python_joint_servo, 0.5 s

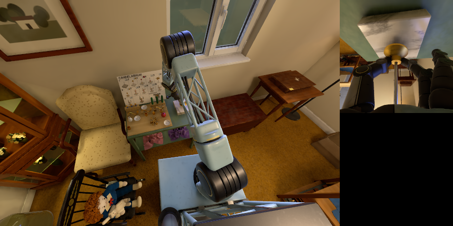R joints -15 54 -8 98 -38 40 43, 742 -25 881, 1 -50 -87, 100 -2 3, 19, tips 0 -23 175, 30 99 175, 0 20 177, -30 102 174. Torso joints 599. Base. Head -7 54. Camera 13 194 1740, 58 -7 -81, -13 -99 0
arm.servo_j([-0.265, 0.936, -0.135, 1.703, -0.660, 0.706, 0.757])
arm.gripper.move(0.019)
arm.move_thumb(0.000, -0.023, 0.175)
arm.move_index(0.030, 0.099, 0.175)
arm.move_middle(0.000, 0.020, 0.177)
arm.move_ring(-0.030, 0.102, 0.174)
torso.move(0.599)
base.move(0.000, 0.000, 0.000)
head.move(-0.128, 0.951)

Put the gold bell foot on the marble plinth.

arm.servo_j([-0.273, 0.975, -0.146, 1.695, -0.671, 0.672, 0.779])
arm.gripper.move(0.005)
arm.move_thumb(0.000, -0.004, 0.168)
arm.move_middle(0.000, -0.010, 0.164)
arm.move_ring(-0.030, 0.108, 0.171)
